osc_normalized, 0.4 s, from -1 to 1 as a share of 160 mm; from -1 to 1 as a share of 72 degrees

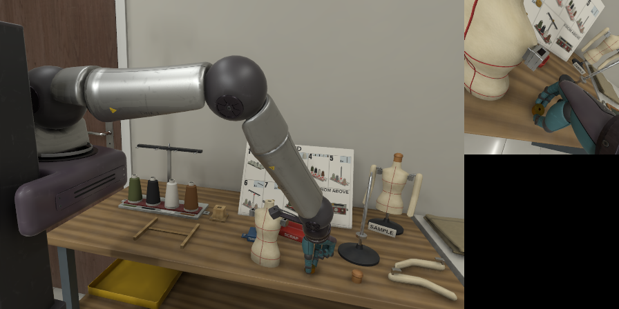R 344 -514 26, 0 0 -100, 97 -23 0, 21, tips 15 29 124, 24 64 126, 6 65 125, -10 40 65, -22 40 59. Base. Camera -409 -461 507, 94 23 -24, 24 -97 5

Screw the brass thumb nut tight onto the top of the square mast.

[0.403, 0.143, 0.330, 0.000, 0.000, 0.242, 0.88, -0.001, -0.010, 0.004, 0.000, 0.000, 0.000, 0.000, -0.006, -0.003, 0.000, 0.000, -0.014, 0.001, 0.006, -0.008, 0.000, 0.000, 0.000]
